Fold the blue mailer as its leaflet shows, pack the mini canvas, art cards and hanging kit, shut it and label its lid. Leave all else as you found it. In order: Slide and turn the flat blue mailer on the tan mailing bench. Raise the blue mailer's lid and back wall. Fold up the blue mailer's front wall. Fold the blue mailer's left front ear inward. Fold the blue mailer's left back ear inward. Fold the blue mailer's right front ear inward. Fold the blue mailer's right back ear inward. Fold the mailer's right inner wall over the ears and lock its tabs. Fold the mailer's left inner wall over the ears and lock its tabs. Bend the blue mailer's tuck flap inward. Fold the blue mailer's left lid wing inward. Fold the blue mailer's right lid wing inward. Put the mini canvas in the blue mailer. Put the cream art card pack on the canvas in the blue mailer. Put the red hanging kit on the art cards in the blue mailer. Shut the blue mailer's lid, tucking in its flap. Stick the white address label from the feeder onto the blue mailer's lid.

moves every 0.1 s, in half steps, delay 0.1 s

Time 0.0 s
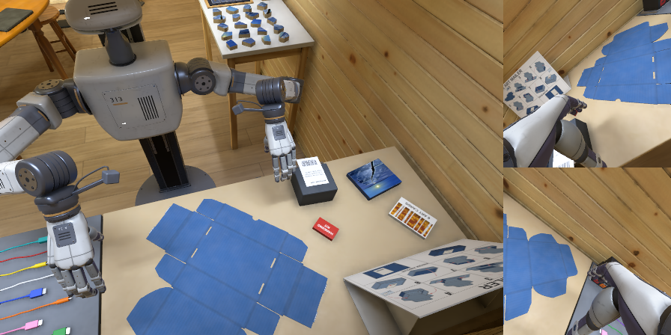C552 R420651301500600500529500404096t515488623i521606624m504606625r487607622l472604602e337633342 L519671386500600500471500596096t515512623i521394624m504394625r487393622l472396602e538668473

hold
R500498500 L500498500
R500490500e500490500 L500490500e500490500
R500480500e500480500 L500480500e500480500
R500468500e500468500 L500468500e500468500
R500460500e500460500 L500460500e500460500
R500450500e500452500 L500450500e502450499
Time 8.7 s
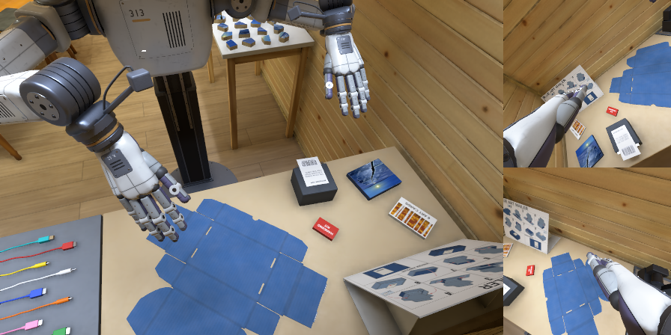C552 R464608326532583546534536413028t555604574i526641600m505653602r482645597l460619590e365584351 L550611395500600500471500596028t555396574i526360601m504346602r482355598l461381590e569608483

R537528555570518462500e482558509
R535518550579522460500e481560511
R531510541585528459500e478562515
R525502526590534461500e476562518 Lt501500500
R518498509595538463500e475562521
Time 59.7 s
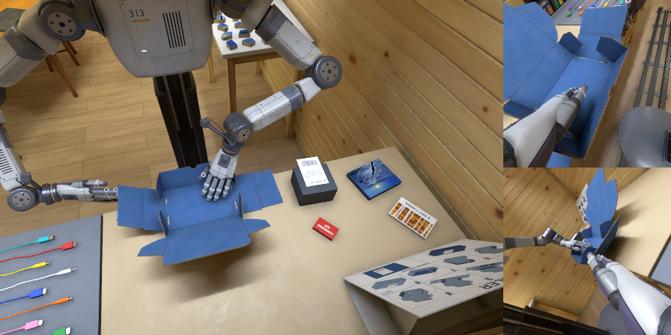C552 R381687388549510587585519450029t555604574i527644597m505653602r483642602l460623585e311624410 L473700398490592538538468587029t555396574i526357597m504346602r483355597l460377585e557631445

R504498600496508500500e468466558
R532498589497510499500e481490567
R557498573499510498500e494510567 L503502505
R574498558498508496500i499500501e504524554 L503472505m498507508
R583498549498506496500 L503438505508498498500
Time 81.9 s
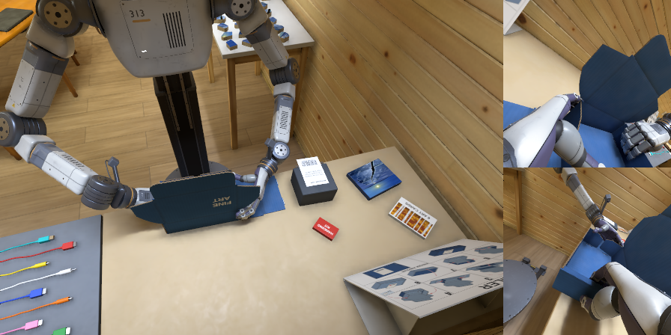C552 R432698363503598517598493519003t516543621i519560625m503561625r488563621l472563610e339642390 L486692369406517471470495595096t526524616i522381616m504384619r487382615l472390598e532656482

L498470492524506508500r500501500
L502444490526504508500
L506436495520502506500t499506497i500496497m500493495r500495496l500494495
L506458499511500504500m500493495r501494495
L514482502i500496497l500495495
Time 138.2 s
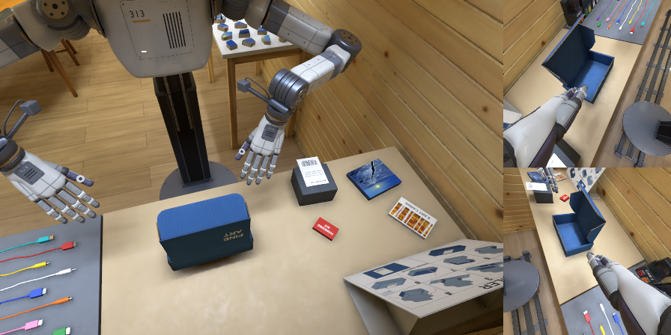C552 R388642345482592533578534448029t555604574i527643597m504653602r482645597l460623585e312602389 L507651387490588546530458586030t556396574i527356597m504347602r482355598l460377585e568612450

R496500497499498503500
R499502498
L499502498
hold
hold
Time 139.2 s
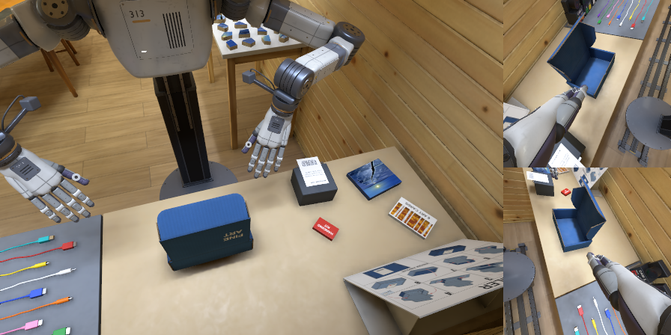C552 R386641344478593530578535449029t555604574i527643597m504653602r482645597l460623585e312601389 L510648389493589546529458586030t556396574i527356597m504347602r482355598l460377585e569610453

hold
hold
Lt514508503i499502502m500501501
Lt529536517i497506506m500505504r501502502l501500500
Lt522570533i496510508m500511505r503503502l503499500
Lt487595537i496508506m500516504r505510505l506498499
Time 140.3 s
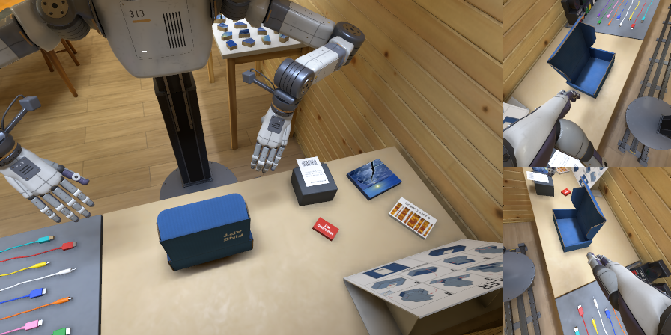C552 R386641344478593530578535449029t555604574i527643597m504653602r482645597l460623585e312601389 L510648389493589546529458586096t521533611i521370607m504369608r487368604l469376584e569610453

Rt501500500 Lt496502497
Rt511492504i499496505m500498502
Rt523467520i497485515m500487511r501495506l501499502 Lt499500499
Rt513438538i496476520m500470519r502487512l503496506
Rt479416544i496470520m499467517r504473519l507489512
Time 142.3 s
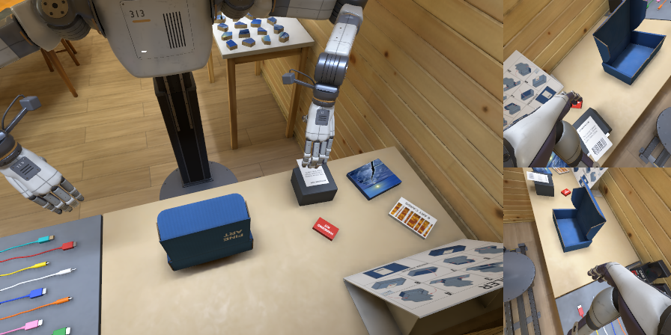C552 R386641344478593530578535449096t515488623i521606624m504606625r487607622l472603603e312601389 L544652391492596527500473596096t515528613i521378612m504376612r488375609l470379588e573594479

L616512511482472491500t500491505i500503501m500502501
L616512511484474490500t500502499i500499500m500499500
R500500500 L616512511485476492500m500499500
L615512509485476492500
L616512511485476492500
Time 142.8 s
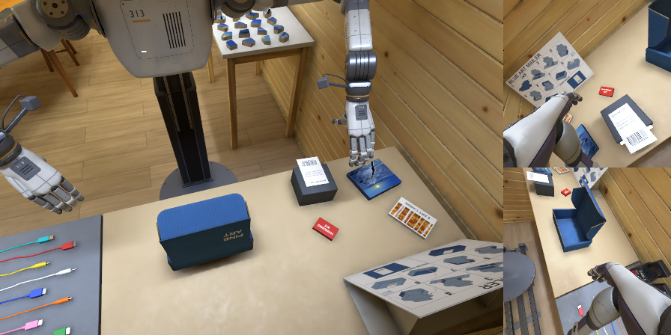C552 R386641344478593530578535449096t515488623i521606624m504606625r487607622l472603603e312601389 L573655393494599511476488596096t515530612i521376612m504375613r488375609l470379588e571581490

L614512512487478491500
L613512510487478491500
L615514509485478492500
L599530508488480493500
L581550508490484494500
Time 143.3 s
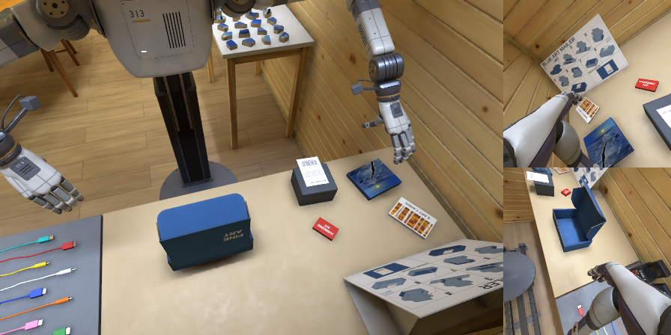C552 R386641344478593530578535449096t515488623i521606624m504606625r487607622l472603603e312601389 L602658395500600498458502591096t515531611i521376612m504375613r488375609l470379588e571578492

L548546504494490496500
L521522501
hold
hold
hold
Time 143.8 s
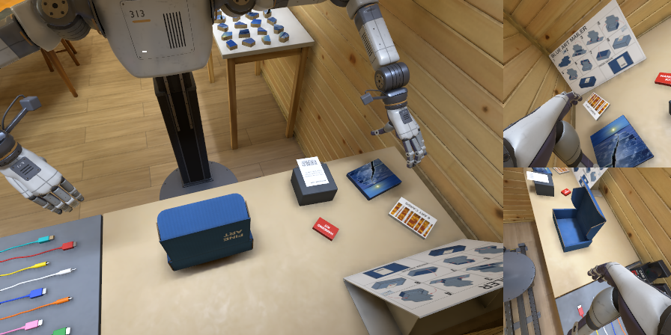C552 R386641344478593530578535449096t515488623i521606624m504606625r487607622l472603603e312601389 L610665396502600495452506588096t515531611i521376612m504375613r488375609l470379588e572582489

hold
R502506499e498502501 L502508499e500510500
R500518500e498514501 L500520500e500522500
R500534500e498532501 L500534500e500536500
R500550500e499544503 L500548500e500546500
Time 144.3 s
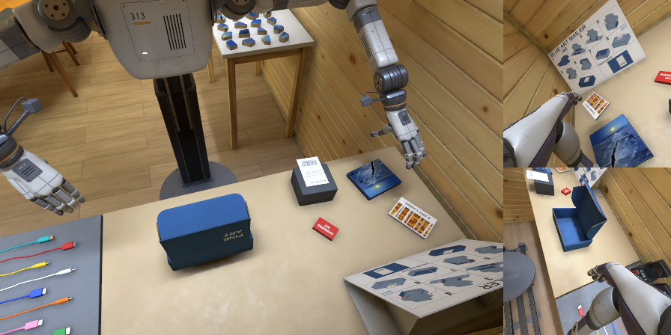C552 R386643344478593530578535449096t515488623i521606624m504606625r487607622l472603603e312602389 L610667396503600495452506588096t515531611i521376612m504375613r488375609l470379588e572584490

R500554500e499546503 L500552500e501548497
R500548500e499542503 L499548498e501544497
R500540500e498540501 L500542500e499540498
R500540500e500540500 L500542500e500542500
R500540500e500542500 L501540502e500540500
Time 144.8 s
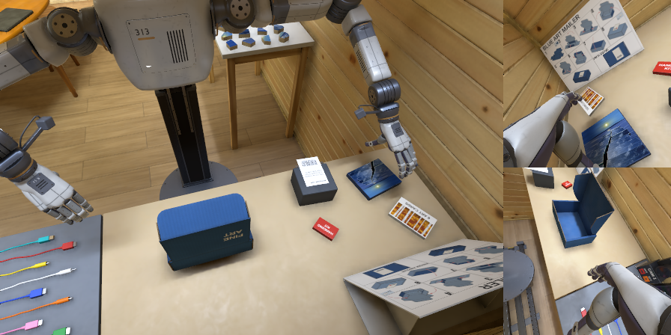C552 R386656344478593530578535449096t515488623i521606624m504606625r487607622l472603603e312612389 L610679396503600495452506588096t515531611i521376612m504375613r488375609l470379588e572595489

R500540500e500540500 L500538500e500538500
R500538500e500538500 L500538500e500538500
R500538500e498538501 L500538500e500540500
R500534500e500540500 L500534500e500538500
R500526500e499536498 L500526500e499532503
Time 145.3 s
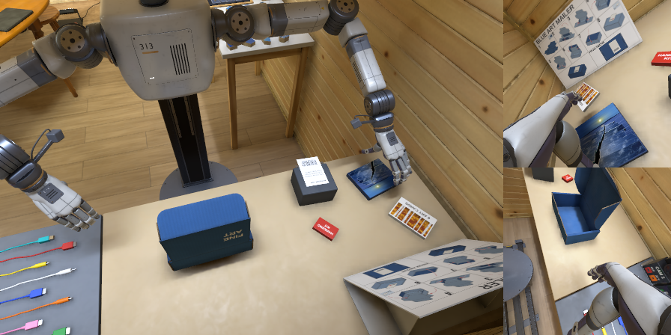C552 R386665344478593530578535449096t515488623i521606624m504606625r487607622l472603603e312622389 L610689396503600495452506588096t515531611i521376612m504375613r488375609l470379588e572605489

Re499520498
hold
hold
hold
hold
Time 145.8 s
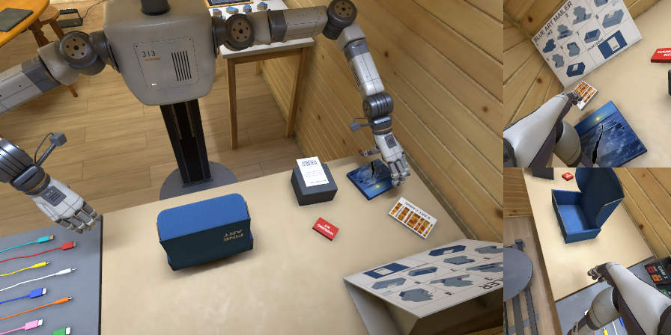C552 R386668344478593530578535449096t515488623i521606624m504606625r487607622l472603603e312627389 L610691396503600495452506588096t515531611i521376612m504375613r488375609l470379588e572609490

L501526502
L501548502
L501558502503500501500
L503550501
L503540501
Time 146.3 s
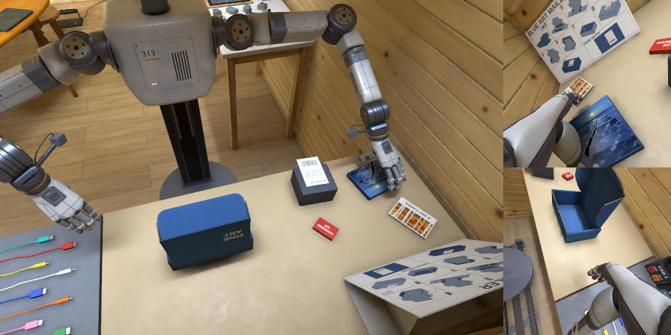C552 R386668344478593530578535449096t515488623i521606624m504606625r487607622l472603603e312627389 L611700396502600496452505588096t515531611i521376612m504375613r488375609l470379588e572613488

L501530502
L500516500
hold
hold
L500500500t500496503i500507505m500506505r500505504l501506506
Lt500490507i500513509m500512509r500511509l501511510
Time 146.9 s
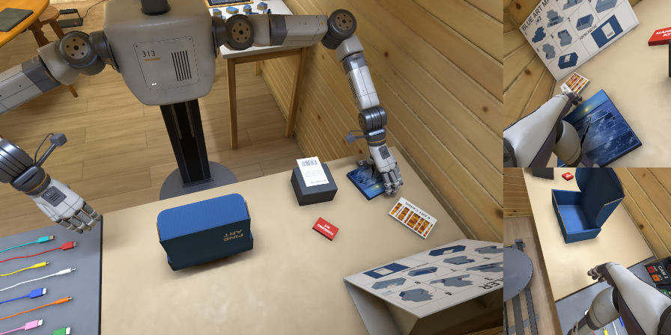C552 R386668344478593530578535449096t515488623i521606624m504606625r487607622l472603603e312627389 L611705396502600496452505588096t515531611i521376612m504375613r488375609l470379588e572616486

Lt500489507i500513508m500513508r500511508l501511510
Lt500492505i500511507m500512507r500512508l501510508
Lt500502500i500500499m500503502r500506503l500505503
Lt500504497i500503501m500500499r500501500l500503502
Lt500499499i500504501m500500498r500501500
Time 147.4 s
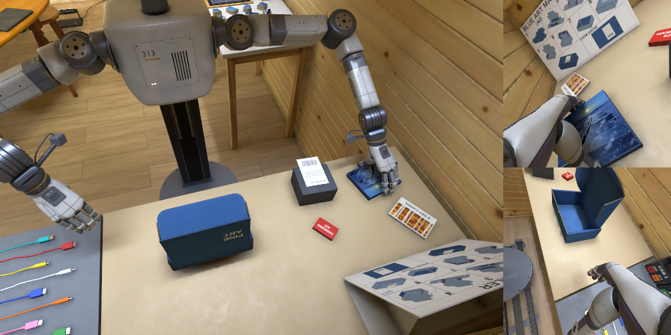C552 R386668344478593530578535449096t515488623i521606624m504606625r487607622l472603603e312627389 L611704396502600495452505588096t515524617i521386620m504388623r488388619l472393601e572616486

Lt500494502i500507503m500504501r500501500
Lt500490504i500509504m500506503l500503502
hold
Li499509503m500505501l500503502
Li499510503
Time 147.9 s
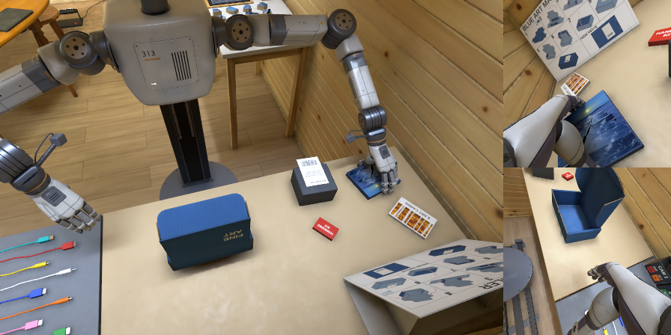C552 R386668344478593530578535449096t515488623i521606624m504606625r487607622l472603603e312627389 L611704397502600496452505588096t515521618i521388621m504390624r488389619l472396602e572616486

Lt499496501m500505501r500501501
L500502500500500500500
hold
Lr500503501
L500486500
L500460500
L502426499
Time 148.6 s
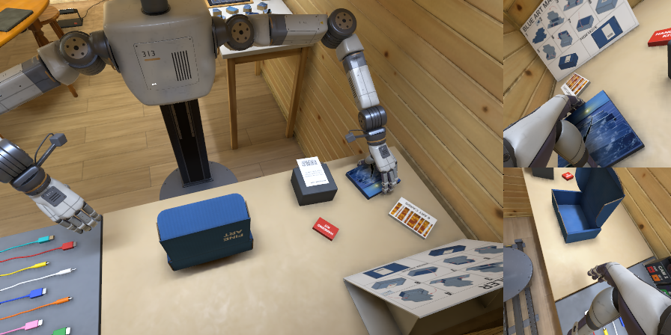C552 R386668344478593530578535449096t515488623i521606624m504606625r487607622l472603603e312627389 L611703397502600496453505588096t516521618i521389621m504390624r487390620l472397603e572616486

L500400500
L486390498503502501500
L463398491505502502500
L435428485508504503500t497496502i500509504
L407462478512506506500
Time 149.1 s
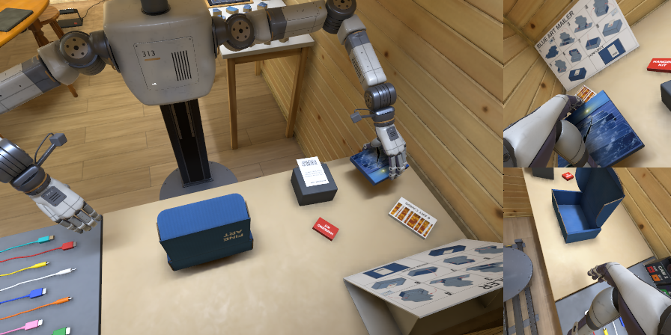C552 R386668344478593530578535449096t515488623i521606624m504606625r487607622l472603603e312627389 L606680396502600498453503588096t516521618i521389621m504390624r487390620l472397603e571605492

L389488476512506507500
L381498473513506509500
L381498473514506507500
L381500475514506507500
L381498475514506507500
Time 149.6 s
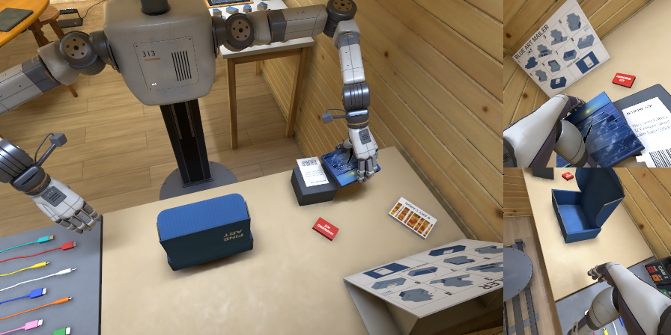C552 R386668344477593530578535449096t515488623i521606624m504606625r487607622l472603603e312627389 L578677390497600509458491590096t514523618i521389622m504391624r487390620l472397603e572608490

L381498475515508508500
L381500475510508506500e506556444
L380500475504506503500t500495501m501503501
L380500475495506498500
L381502479488506497500
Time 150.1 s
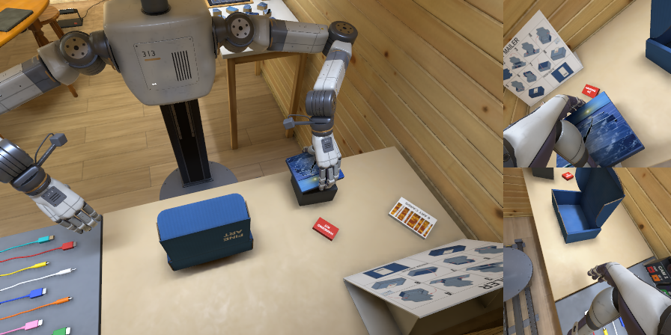C552 R386668344477593530578535449096t515488623i521606624m504606625r487607622l472603603e312627389 L548676384494598516463482591096t515522618i521389622m504390624r487390620l472397603e573621478

L381504479482506495500
L380504480480506494500
L381504477480506494500
L381504479481506493500
L379504478481506493500t498497501i499510503m500504500r500503501e455580406
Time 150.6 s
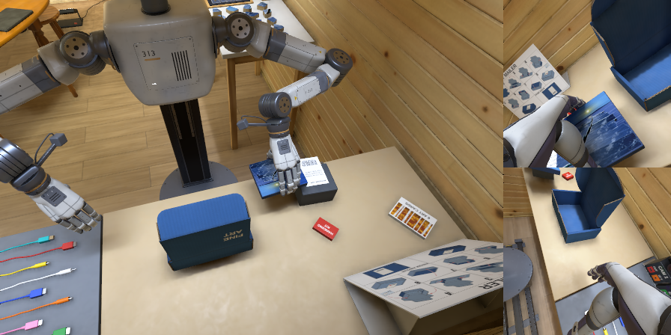C552 R386668344477593530578535449096t515488623i521606624m504606625r487607622l472603603e312627389 L519677378499600501467499595096t515521618i521388622m504390624r488390620l472397603e570637463

L380504480481506493500e444576402
L382502476481504493500e432574399
L383498469480504494500e419570399
L388496460480502494500e412556400
L392494454480500494500e407544403
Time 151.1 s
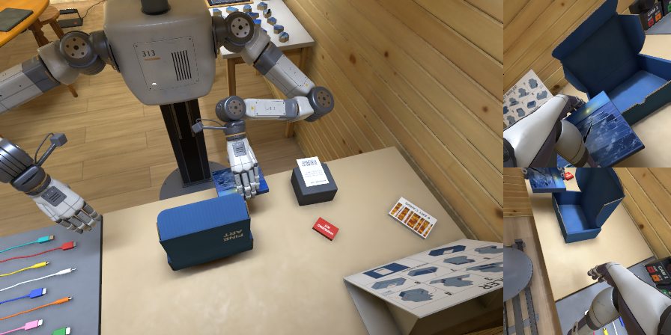C552 R386668344477593530578535449096t515488623i521606624m504606625r487607622l472603603e312627389 L490678371505599484472517594096t515522617i521389622m504391624r487390620l472397603e555656438

L398492444480500494500e408532409
L414490430479500492500e418516422
L439490414479500492500e439502438
L470492399480500494500e463490456
L491494416483502497500e483488475
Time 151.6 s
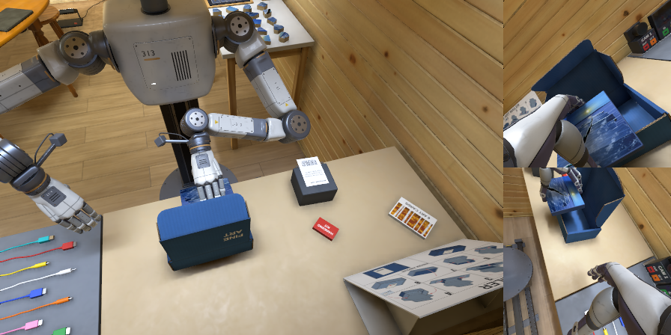C552 R386668344477593530578535449096t515488623i521606624m504606625r487607622l472603603e312627389 L469675353511594467473535590096t515522617i521389622m504391624r487390620l472397603e534663417

L500496453
hold
hold
hold
L507514486497498499500
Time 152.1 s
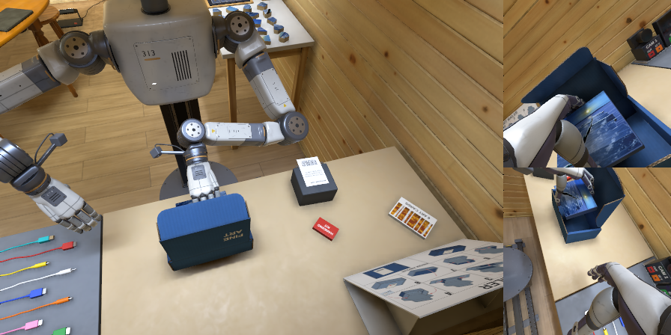C552 R386668344478593530578535449096t515488623i521606624m504606625r487607622l472603603e312627389 L468675344511592461474540588096t515522617i521389622m504391624r487390620l472397603e532661414

L509528473t497496501i500509503r500503501
L508544476502500499500
L504552489505500502500
L501554497506500504500e502512513
L500550500508500503500
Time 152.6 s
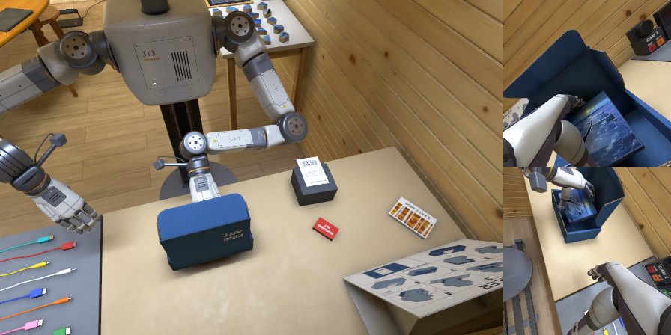C552 R386668344478593530578535449096t515488623i521606624m504606625r487607622l472603603e312627389 L470684340511592463473539588096t515522617i521389622m504391624r487390620l472397603e532663416

L502546499508500503500
L500544500508500503500
L500540500507500501500
L500534500507500501500
L500530500505500502500
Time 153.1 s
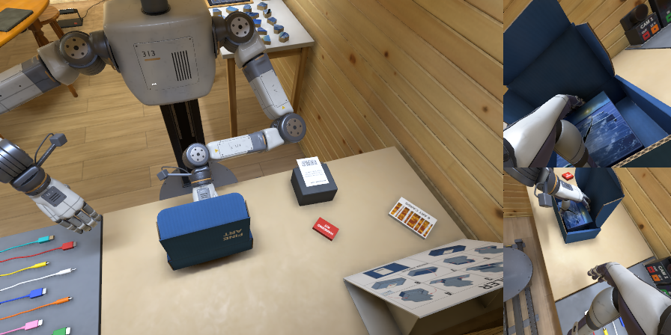C552 R386668344478593530578535449096t515488623i521606624m504606625r487607622l472603603e312627389 L470695340510595469472533590096t515522617i521389622m504391624r487390620l472397603e532666418

L500524500505500502500
L500516500
hold
hold
hold
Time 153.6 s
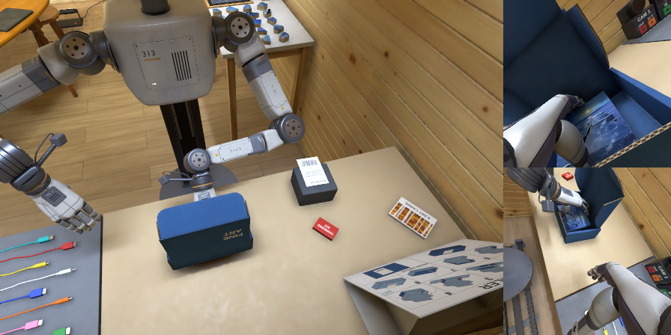C552 R386668344478593530578535449096t515488623i521606624m504606625r487607622l472603603e312627389 L470700340509596472472530591096t515522617i521389622m504391624r487390620l472397603e531668419

L500498500
hold
L499496498
hold
hold
Lt499497501r500504501
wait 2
Lt500498501i500505502m500502500r500501501
Lt499500500i500499500m500499500r500499500
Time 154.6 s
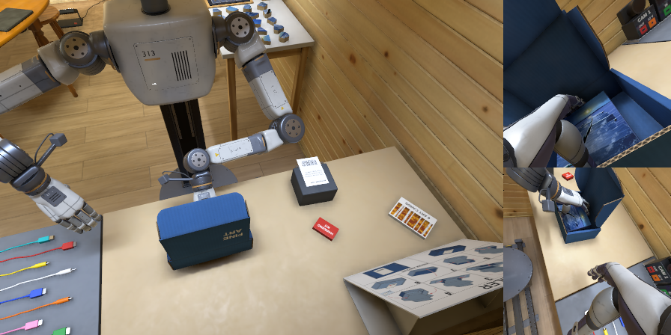C552 R386668344478593530578535449096t515488623i521606624m504606625r487607622l472603603e312627389 L470699340509595472472530591096t515522617i521389622m504391624r487391620l472397603e531668419

Lt499502499i500498499m500498499r500498499l500498499
Lt499502499i500499499m500498499r500498498
Lt499501499m500499499r500499499
Lt500499501i500497498m500496498r500496498l500496497
Lt501497501m500497498l501495496
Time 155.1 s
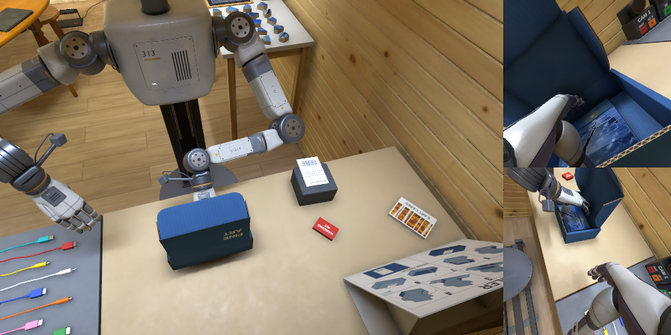C552 R386668344478593530578535449096t515488623i521606624m504606625r487607622l472603603e312627389 L470699340509595472472530591096t515524616i521387620m504388622r487388619l472396602e531667419

L500498500m500497498r500497498
Lt500498500e505492496
Lt501500500l499496497
L501490502497500499500t500496503i500507504m500504503r500505503l499499499
L498476505r500504503
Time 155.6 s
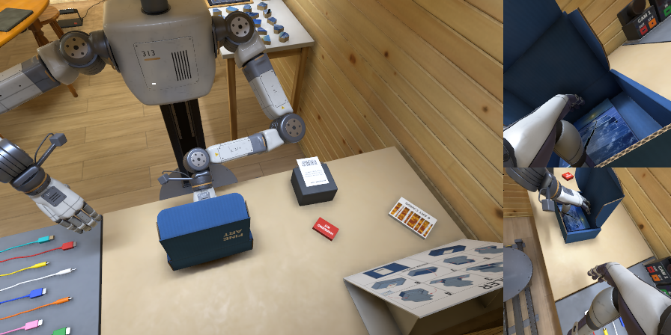C552 R386668344478593530578535449096t515488623i521606624m504606625r487607622l472603603e312627389 L470699340509595471472530591096t516521618i521385619m504386620r487385616l473394601e531666418

L497458508495500498500i500507504m500505503r500504503l499500500
L498444505493500499500t500495503m500504502r500504502
L500426504492500497500t500496501i500503501m500502500
L500410504492500497500t500497501i500501500m500502500e505472473
L500420527499500498500e508474480
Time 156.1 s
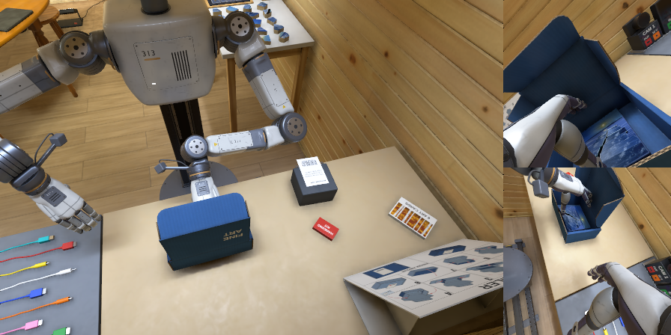C552 R386668344478593530578535449096t515488623i521606624m504606625r487607622l472603603e312627389 L469685341510594466473535589096t515514622i521394624m504392624r487391621l473396603e532665417

L502454564508500503500t500499501m500500501e512492503
L517486592516500506500t500500501e527504529
L540502598520500506500
L565502584522500505500
L586502570522500505500
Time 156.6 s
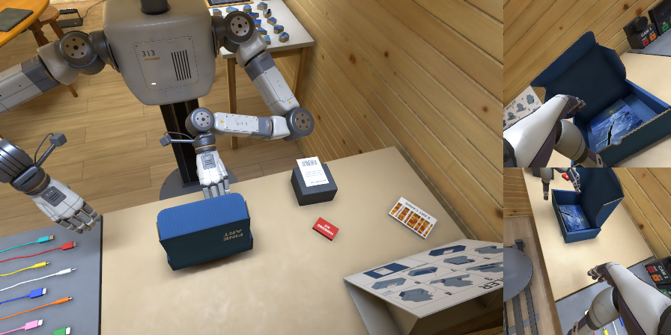C552 R386668344478593530578535449096t515488623i521606624m504606625r487607622l472603603e312627389 L474677359507597475472526592096t515513623i521393623m504392625r487392621l473396603e537662419

L602498551521498508500t500509496i500488493m500489493r500489493l499488491e587466580
L609492530519494507500t500517490i500481487m500484488r500479485l497480483e586452578
L614488512519492507500t501519488i500484489r500482487
L616486498517488507500t498512489i500489491m500489491r500491493
L616488489517488507500t499506494r500497498
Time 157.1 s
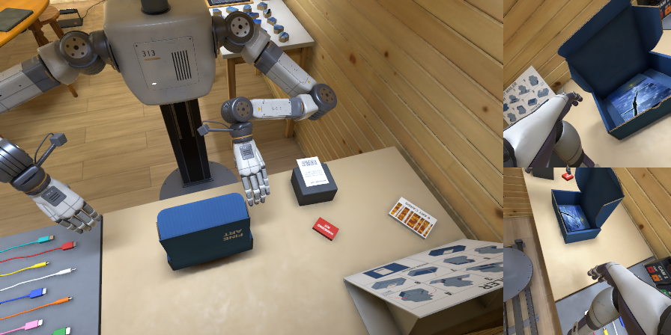C552 R386668344478593530578535449096t515488623i521606624m504606625r487607622l472603603e312627389 L500675369502600492467508594096t516531612i521376612m504377614r487372607l470378587e557654438

L617488486515486508500
L617486486514486507500
L618486488514486507500
L617486486514488507500e524454533
L617486486514486507500
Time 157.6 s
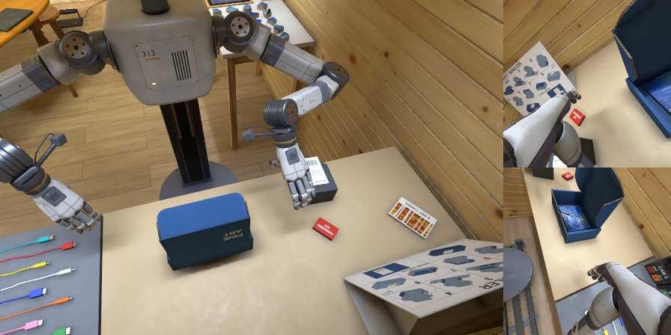C552 R386668344478593530578535449096t515488623i521606624m504606625r487607622l472603603e312627389 L529672366496600505457493590096t515535608i521372608m504372610r487371606l470377586e567642452

L616486487514486507500
L616488489514488507500
L616492489513488505500
L619494490507488501500
L617498490501488497500
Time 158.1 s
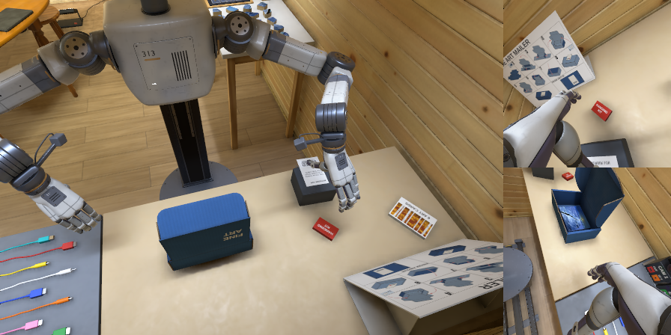C552 R386668344478593530578535449096t515488623i521606624m504606625r487607622l472603603e312627389 L558669364489598517448480583096t515535608i521372608m504372610r487371606l470377586e570635455

L616504491495488494500
L616506491491488491500
L616508493489488490500
L614508492489490490500
L614510492489490492500
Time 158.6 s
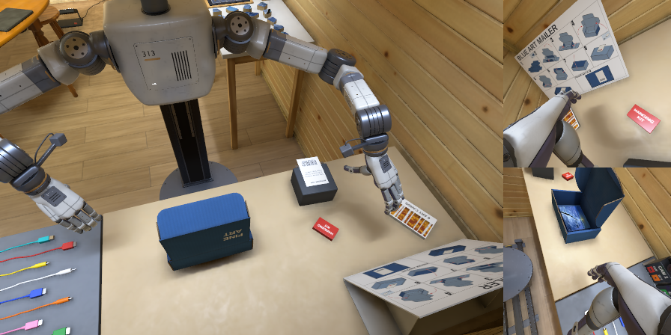C552 R386668344478593530578535449096t515488623i521606624m504606625r487607622l472603603e312627389 L588670361492599510439487578096t515535608i521372608m504372610r487371606l470377586e571633457

L613508490491490491500e499494489
L616508491490488489500e499496483
L614508492489488490500
L614510492489488490500
L607524491491490491500
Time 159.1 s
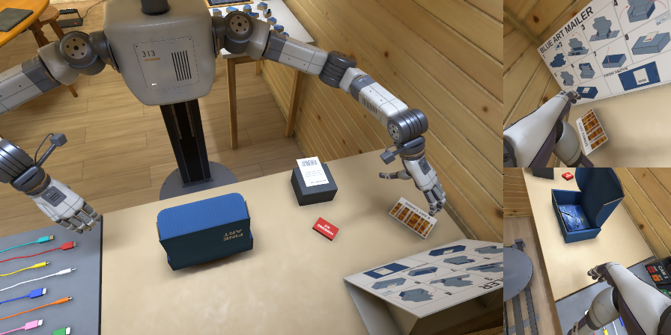C552 R386668344478593530578535449096t515488623i521606624m504606625r487607622l472603603e312627389 L616672359499600501432498573096t515535608i521372608m504372610r487371606l470377586e571633454

L591548492491492491500
L563576492495494494500
L531600496
L507590497
L497552499499500498500
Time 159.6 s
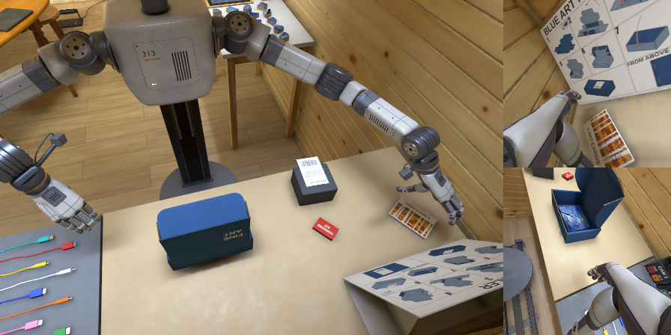C552 R386668344478593530578535449096t515488623i521606624m504606625r487607622l472603603e312627389 L633689358503600497428504569096t515535608i521372608m504372610r487371606l470377586e567637444

hold
hold
hold
L502522499
L503544501
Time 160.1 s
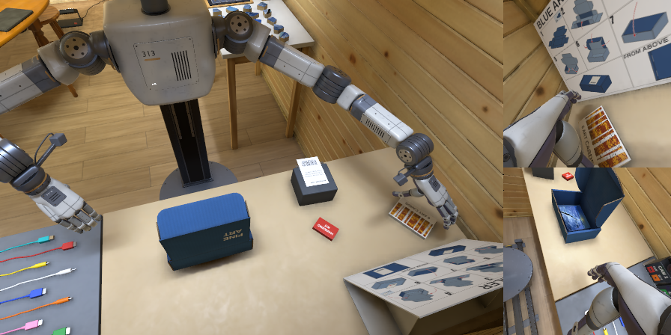C552 R386668344478593530578535449096t515488623i521606624m504606625r487607622l472603603e312627389 L633693358504600497428505569096t515535608i521372608m504372610r487371606l470377586e566639443

L503552501
L503546501
L501536502
L499528503
L500516500
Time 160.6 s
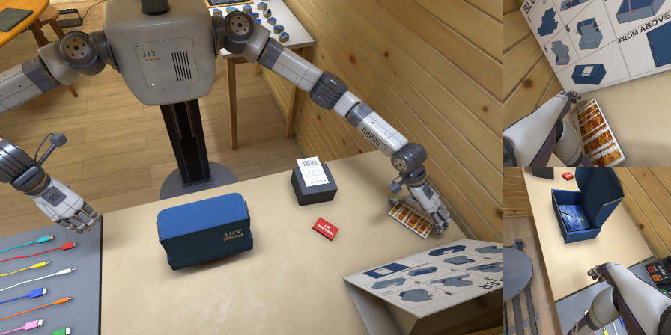C552 R386668344478593530578535449096t515488623i521606624m504606625r487607622l472603603e312627389 L633704358503600497428505569096t515535608i521372608m504372610r487371606l470377586e564643440

hold
hold
Lt500497503i500506505m500505505r500507505l502505506
Lt500490508i500512509m500511509r500513510l502511511
Lt500487509i500512509m500512509r500513509l502511510
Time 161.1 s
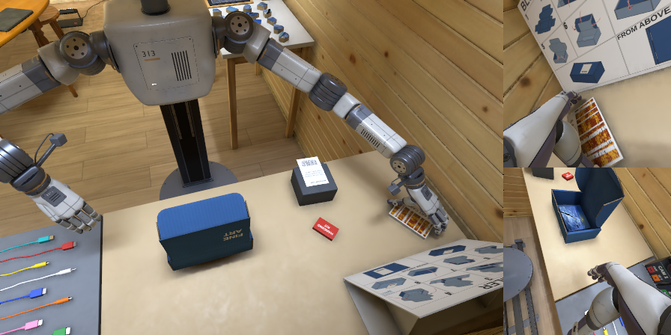C552 R386668344478593530578535449096t515488623i521606624m504606625r487607622l472603603e312627389 L634705358504600497428505569096t515533610i521375611m504374612r487375609l471380589e563644439

Li500511508m500512508r500512508l501510508
Lm500505503r500505503l500505504
Lt500505497i500500499m500499499r501500500l500501501
Lt500503497i500500499m500499498r500501500
Lt500498500i500501500m500501500
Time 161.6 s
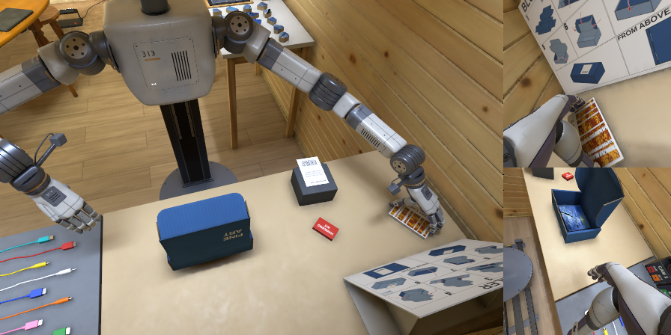C552 R386668344478593530578535449096t515488623i521606624m504606625r487607622l472603603e312627389 L634705358504600497428505569096t515526615i521385619m504384620r488386617l472391599e563643439

Lt500493503i500506503m500505502l500501501
Lt500493503l500502501
Lt500494503i500508504m500505503r500502501l500503502
L500500500i500509504m500506503l500503502
Lt498496501r500503501
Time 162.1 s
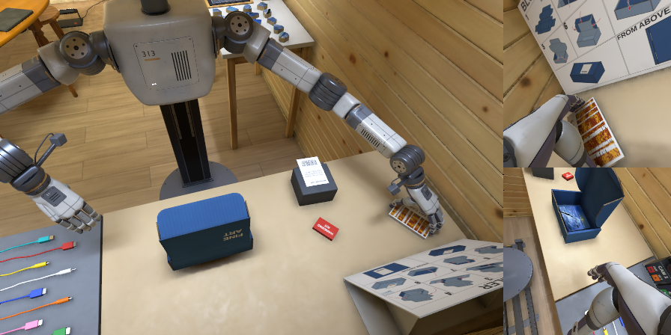C552 R386668344478593530578535449096t515488623i521606624m504606625r487607622l472603603e312627389 L634705358504600497428505569096t516521617i521386620m504386621r487386618l472394601e563644439

hold
hold
L500474500
L500444500
L502410499
L496392502e525458528
